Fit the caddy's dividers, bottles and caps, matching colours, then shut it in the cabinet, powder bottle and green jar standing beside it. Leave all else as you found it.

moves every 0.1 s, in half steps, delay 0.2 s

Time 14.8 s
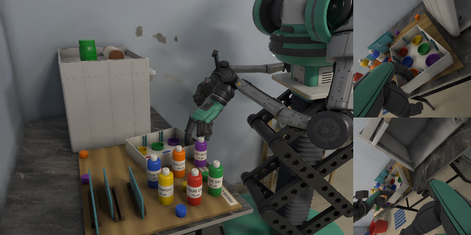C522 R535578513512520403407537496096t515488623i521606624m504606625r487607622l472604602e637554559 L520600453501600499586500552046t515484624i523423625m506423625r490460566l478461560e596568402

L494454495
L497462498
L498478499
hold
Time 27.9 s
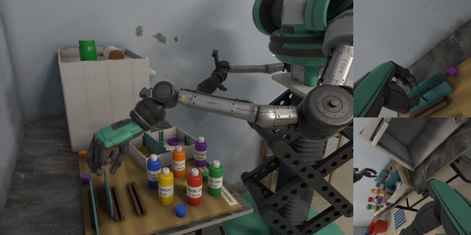C522 R535578513512520403407537496096t515488623i521606624m504606625r487607622l472604602e637554559 L459587386481598493592521533016t515469624i524438625m506438625r490460566l478460560e574548378

L502532501
L502530501e502502501
L500528500t500498500i500503500m501502500
L498516499t500496500i500505500m501504500
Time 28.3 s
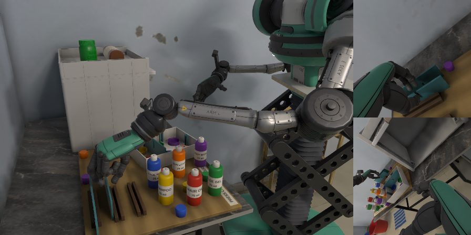C522 R535578513512520403407537496096t515488623i521606624m504606625r487607622l472604602e637554559 L459595386481598493592520533016t515469624i524438625m506438625r490460566l478460560e574550380

L498506499t500496500i500505500m500504500
Lt500496500i500505500m500505500
Lt500496500i500505500m500505500
Lt500496500i500506500m500505500
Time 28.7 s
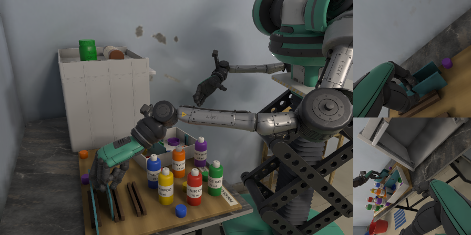C522 R535578513512520403407537496096t515488623i521606624m504606625r487607622l472604602e637554559 L459598386481598492592520533008t515465624i524443626m506442625r490460566l478460560e574550381

Lt500496500m500505500
Lt501493498i499504498m499503498
L500500500t503477490i497511495m499509494r500499498l501500498
L500496500t505463480i495517491m498516490r500500497
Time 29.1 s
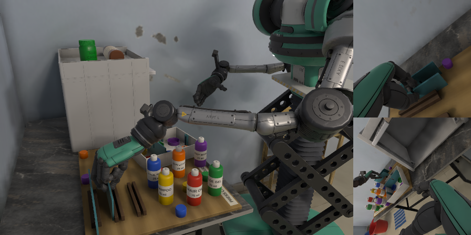C522 R535578513512520403407537496096t515488623i521606624m504606625r487607622l472604602e637554559 L459598386481598492592520533001t515463625i524447626m507447626r490460566l478460560e574550380

L500478500t506462477i495520490m498518489l501500497
L500454500t506462477i493521489m498519488r500500497
L500428500i493520490r500500497l500500498
L502410504t506463478i494521489r500500497l500500498
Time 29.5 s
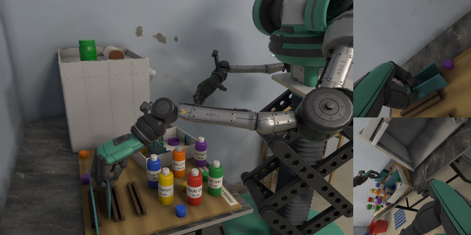C522 R535578513512520403407537496096t515488623i521606624m504606625r487607622l472604602e637554559 L459595386481598492592520533000t515460623i525448625m507447625r491460563l479460557e574550380

L509404514501498498500r500500497l500500498
L517412530
L531440555501496496500m499520488r500499498l500499498
L544470575500492493500
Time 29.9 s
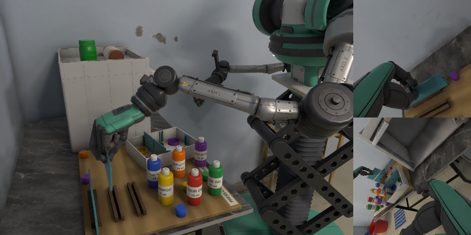C522 R535578513512520403407537496096t515488623i521606624m504606625r487607622l472604602e637554559 L460576388481598493592520534000t514459623i524448625m506447625r491460559l479460554e573547377

L552492588502490491500e496514519
L551500592502492491500r499499499l500499498
L551502590500492493500
L552502591500492493500
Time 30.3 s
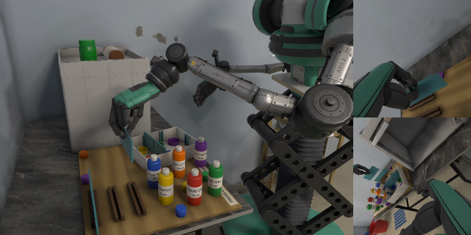C522 R535578513512520403407537496096t515488623i521606624m504606625r487607622l472604602e637554559 L469570403486599492590516539000t514459623i524448625m506447625r491459558l479459553e573548379

L552500591502490491500r500499499
L552500591502490491500
L550500591502492491500
L551502590500492490500
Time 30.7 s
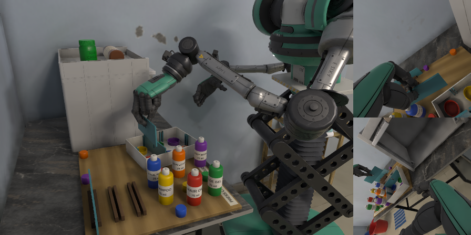C522 R535578513512520403407537496096t515488623i521606624m504606625r487607622l472604602e637554559 L480570423491599492588511546000t514459623i524448625m506447625r490458556l478459551e571552386

L551500590499492492500e480512555
L550504587500492493500e484510553
L539528571502494494500
L528552550502494494500
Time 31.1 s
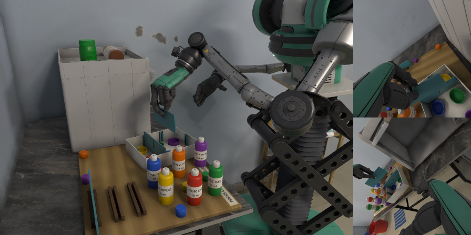C522 R535578513512520403407537496096t515488623i521606624m504606625r487607622l472604602e637554559 L491570442497600492586507551000t514459623i524448625m506447625r490458556l478459551e567556398

L517560525
L506550509
L500530500
hold
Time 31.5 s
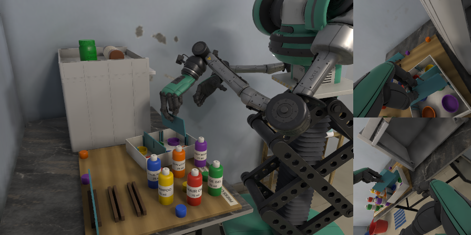C522 R535578513512520403407537496096t515488623i521606624m504606625r487607622l472604602e637554559 L497580451500600492584504554000t514459623i524448625m506447625r490458556l478459551e569559405

hold
Lt507463478i494522488r500499499
L500500500499500502500
L502502501494500511500
L502506501489498519500
L502514501492498514500
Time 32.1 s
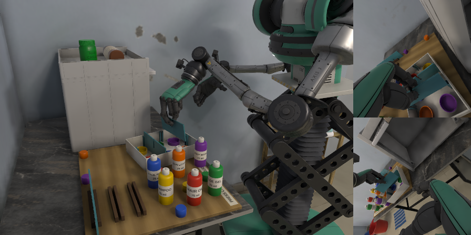C522 R535578513512520403407537496096t515488623i521606624m504606625r487607622l472604602e637554559 L496583451500600492584504554000t514460623i523448625m506447625r490457556l478459551e570560405

L500518500
L496514502499500502500
L495506506
L496504505503500502500
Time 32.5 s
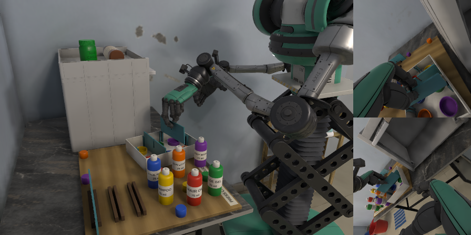C522 R535578513512520403407537496096t515488623i521606624m504606625r487607622l472604602e637554559 L496585451491599487583514554000t514460623i523448625m506447625r490457556l478459551e572561404

L501508498508500503500
L504512495509500504500
L504516495506500505500
L502518497503500502500
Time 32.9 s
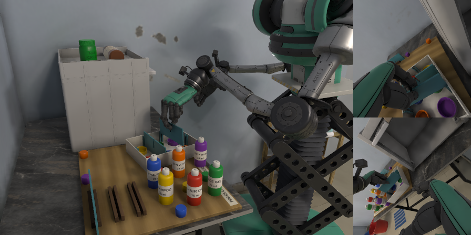C522 R535578513512520403407537496096t515488623i521606624m504606625r487607622l472604602e637554559 L496587451490599489583515554000t514460623i523448625m506447625r490457556l478459551e573561404

L503518500e504500491
L501514498
hold
hold
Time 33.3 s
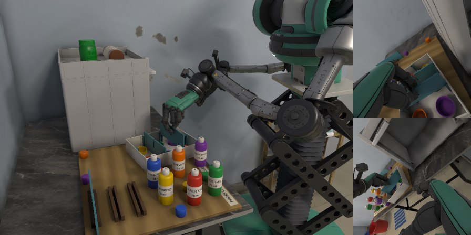C522 R535578513512520403407537496096t515488623i521606624m504606625r487607622l472604602e637554559 L496590451487599492582515555000t514460623i523448625m506447625r490457556l478459551e575562402

hold
L500516503498500499500
L500530503495500496500
L500538503
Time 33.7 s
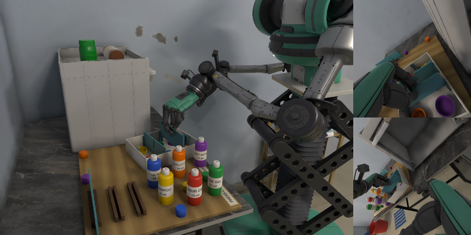C522 R535578513512520403407537496096t515488623i521606624m504606625r487607622l472604602e637554559 L496590451487599492582515555000t514460623i523448625m506447625r490457556l478459551e575562401

L500536503495500496500
L502524501
hold
hold
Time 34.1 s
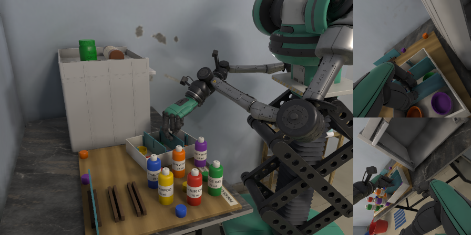C522 R535578513512520403407537496096t515488623i521606624m504606625r487607622l472604602e637554559 L496597451489599490582515555000t514459623i523448625m506447625r490457556l478459551e576563403

hold
L500506500t503480492i497512495m499510495
L502502501t501500500i500501500m500501500
Lt500501500i500499500m500499500
Lt500501500i500499500m501499500
Lt500501499i500498499m500498499
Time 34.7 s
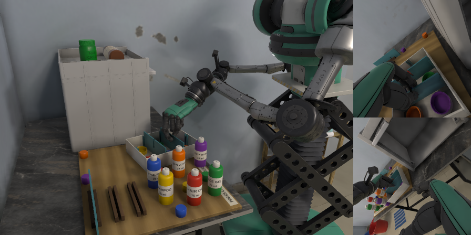C522 R535578513512520403407537496096t515488623i521606624m504606625r487607622l472604602e637554559 L496597451489599489583515554000t514461624i523447626m505447625r490457556l478459551e576563403

L500498500t500502499i500498499m500498499
L500476500t501507500i500492499m500493499r500501504l500500502
L496452495i500492500m500493500l500501503
L481448471501502498500t501504501i500495501m500496501r500502507l501502506
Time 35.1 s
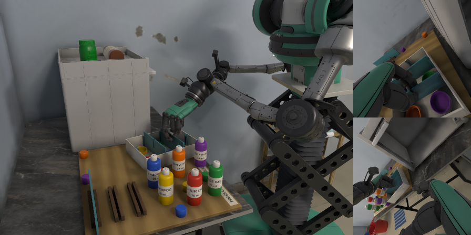C522 R535578513512520403407537496096t515488623i521606624m504606625r487607622l472604602e637554559 L496597451490599489583515554003t514462623i523444625m506444625r490457556l478459551e576563403

L464458441502504497500e486480458
L451476419504508498500r500500503l500500503e492474444
L443490408505508496500m501500500r500500502l500500502
L441498404504508495500r500500502l500500502
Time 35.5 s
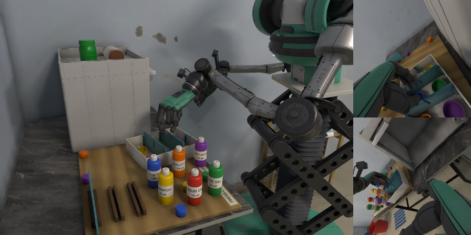C522 R535578513512520403407537496096t515488623i521606624m504606625r487607622l472604602e637554559 L493588445490599490584513553016t515469624i523437626m506438625r490459563l479461557e573560399

L441498404502508497500
L440498406502508497500r500501502
L441500404504508495500
L441500404504508495500e488468466
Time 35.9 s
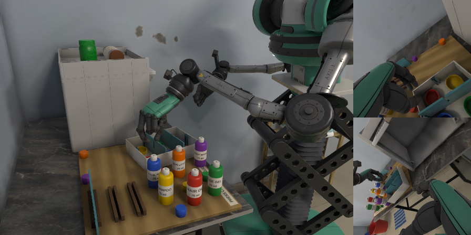C522 R535578513512520403407537496096t515488623i521606624m504606625r487607622l472604602e637554559 L480586425493600494587509548016t515468624i523438626m507438625r490459565l478460559e573555389

L441500404502508497500
L440498406502508497500
L440500406504508498500
L442500407504508498500
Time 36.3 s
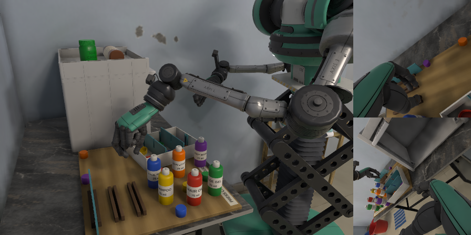C522 R535578513512520403407537496096t515488623i521606624m504606625r487607622l472604602e637554559 L468587405497600496590505543016t515468624i523438626m507438625r490460566l479460559e570548382

L446500411502508497500
L455500427502508497500
L466500448
L482500474500502500500
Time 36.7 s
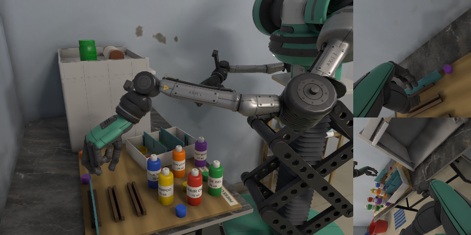C522 R535578513512520403407537496096t515488623i521606624m504606625r487607622l472604602e637554559 L456587385500600499593501538016t515468624i523438626m507438625r490460566l479460559e563542381

hold
hold
hold
L500522500
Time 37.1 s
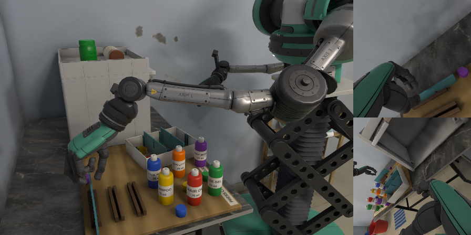C522 R535578513512520403407537496096t515488623i521606624m504606625r487607622l472604602e637554559 L452587378501600500594499535016t515468624i523438626m507438625r490460566l479460559e559539382

L500544500
L502554501
L502546501
L500528500
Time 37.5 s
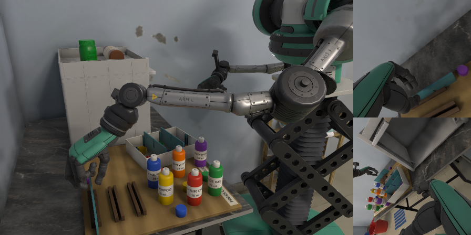C522 R535578513512520403407537496096t515488623i521606624m504606625r487607622l472604602e637554559 L452591378501600500594499535016t515468624i523438626m507438625r490460566l479460559e559540383

L500510500
hold
L502500501498500499500t500498500i500504499m500503500
Lt500496500i500506499m500505500
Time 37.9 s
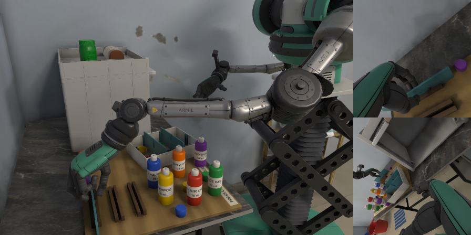C522 R535578513512520403407537496096t515488623i521606624m504606625r487607622l472604602e637554559 L452598378500600500594499535016t515468624i523438626m507438625r490460566l479460559e559541385

Li500506500m500505500
Lt500496500i500504500m500505500
Lt500497500i500504500m500505500
Lt500497500i500505500m500505500
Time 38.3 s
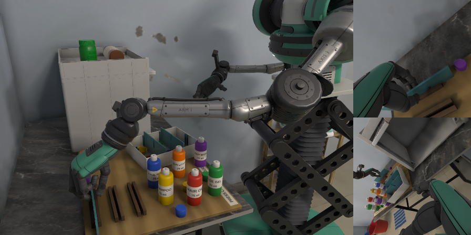C522 R535578513512520403407537496096t515488623i521606624m504606625r487607622l472604602e637554559 L452598378501600499594499535008t515465624i524443625m507442625r490460566l479460559e559541385

Lt500496500i500505500m500504500
Lt501486495i498506497m499507496r500499498l500500499
Lt504471485i497512493m498513491r500500497l500500498
Lt506460476i495518489m498518487r500500497l501500497
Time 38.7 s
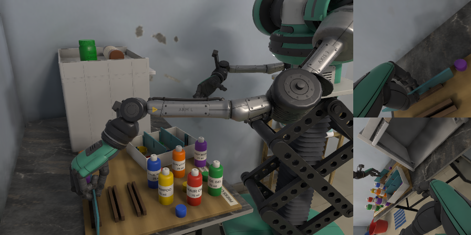C522 R535578513512520403407537496096t515488623i521606624m504606625r487607622l472604602e637554559 L452598378501600499594499535002t515464625i524447626m507447626r490460566l479460559e559541385

Lt506463478m499519488r500500497
Lr500500497l501499498
Lr500500497l500500498
Li494519491r500500497l500500498
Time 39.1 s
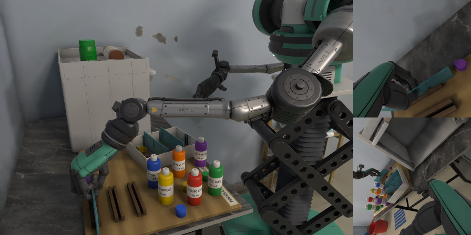C522 R535578513512520403407537496096t515488623i521606624m504606625r487607622l472604602e637554559 L452598378501600499594499535000t515460623i525448624m505447625r490460563l479460556e559541385

hold
L500494500i494519490r500499497l500499498
L500476500
L502452501
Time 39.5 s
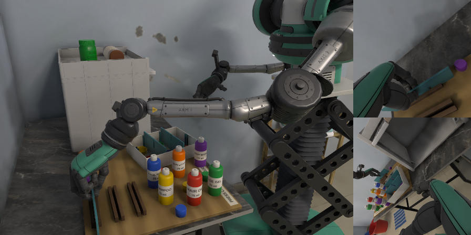C522 R535578513512520403407537496096t515488623i521606624m504606625r487607622l472604602e637554559 L452598378501600499594499535000t515460623i524447625m506447625r491460559l479460554e559541385

L503426502500502500500r499499499l500499498
L507412508500506500500e505478474
L517428527500516500500e513486472
L527458547498528499500i494519490r500499499e523500475
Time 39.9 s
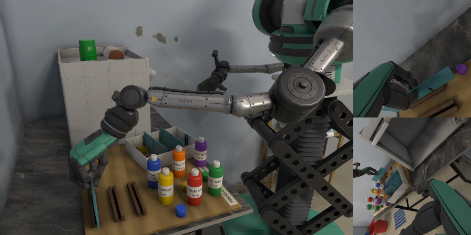C522 R535578513512520403407537496096t515488623i521606624m504606625r487607622l472604602e637554559 L452589378501600499594499535000t515460623i525448625m506447625r490459557l479459552e560540383

L535484561498534499500
L535494563497536500500
L535498563499536502500
L535500563500536500500
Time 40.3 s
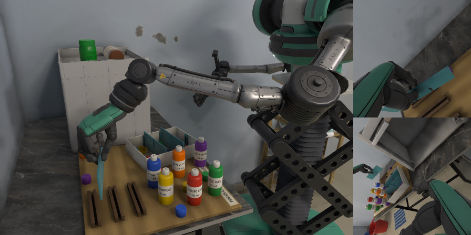C522 R535578513512520403407537496096t515488623i521606624m504606625r487607622l472604602e637554559 L457579387501600498598500518000t515460623i524447625m506447625r490458556l478458551e564539377

L537500562498536499500
L535500563498536499500
L535500563500536500500
L537500562500536500500
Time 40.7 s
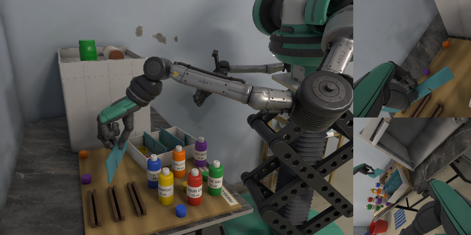C522 R535578513512520403407537496096t515488623i521606624m504606625r487607622l472604602e637554559 L464578401499600497600500492000t515460623i524447625m506447625r490458556l478458551e569541375

L537500562500536500500
L537498562500536500500
L537500562498534499500
L537500562498534499500
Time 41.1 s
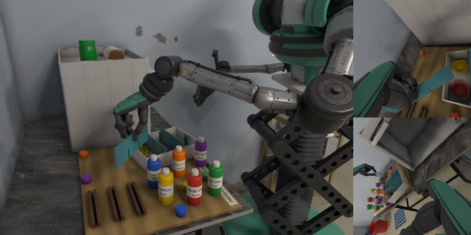C522 R535578513512520403407537496096t515488623i521606624m504606625r487607622l472604602e637554559 L472578414498600496594501466000t515460623i524447625m506447625r490458556l478458551e572542374

L535500563500536500500
L535500563500536500500
L534500562499536502500
L534498562499536502500
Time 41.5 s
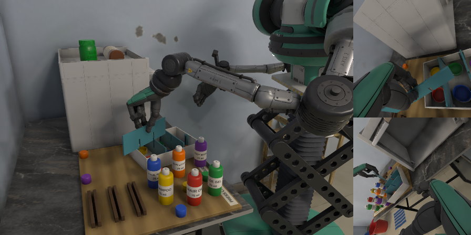C522 R535578513512520403407537496096t515488623i521606624m504606625r487607622l472604602e637554559 L479578427497600496582500442000t515460623i524447625m506447625r490458556l478458551e572543374

L535498561498534499500
L533500557498532499500
L526510542500524500500
L515516526500514500500
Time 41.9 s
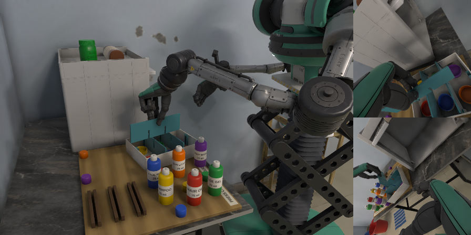C522 R535578513512520403407537496096t515488623i521606624m504606625r487607622l472604602e637554559 L486578441495600496564500423000t515460623i524447625m506447625r490458556l478458551e570544376

L507512510500506500500t505464479i495520489r500499500
L500504503
L500500500
hold
